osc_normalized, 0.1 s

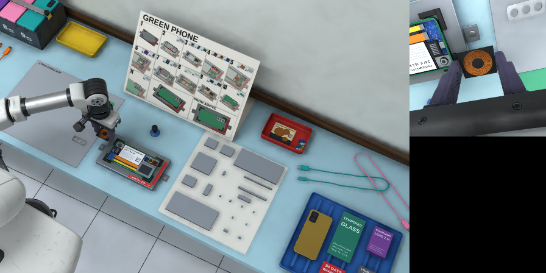R 656 71 57, -1 0 -100, 0 100 0, 45. Base. Camera -40 -593 1627, 46 21 -86, 47 -88 4

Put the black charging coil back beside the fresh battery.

[-0.020, -0.139, -0.001, 0.000, 0.000, 0.000, 0.23, 0.000, 0.000, 0.000]
